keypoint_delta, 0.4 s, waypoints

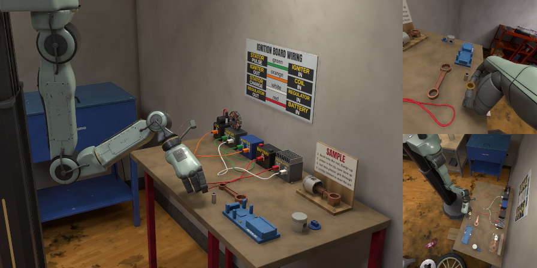R 1 705 1387, 36 93 10, 32 -2 -95, 6, tips 22 37 128, 24 72 131, 8 52 83, -13 49 74. Base. Camera 734, 0 35 94, 100 0 0

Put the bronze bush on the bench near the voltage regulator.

R579485532494500508497500519t500501500i500498499m500500500r500500500 B500500500
